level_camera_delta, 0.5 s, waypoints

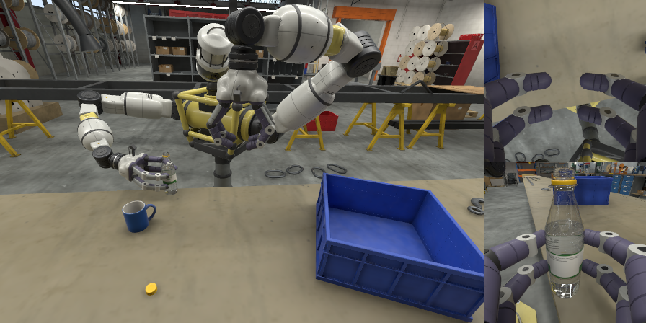R -335 542 889, 96 17 -21, -22 0 -98, 51, tips 29 -39 234, 29 38 234, -29 40 234, -29 -41 235. L 3 282 671, 0 100 0, -99 0 14, 41, tips 29 34 211, 29 -34 211, -29 -34 211, -29 34 211. Camera 631, 1 45 89, 100 -3 0

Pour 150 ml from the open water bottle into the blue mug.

R493398489500503501485t500516495i500477493m500477493r500527492 Lt500500500i500500500m500500500r500500500
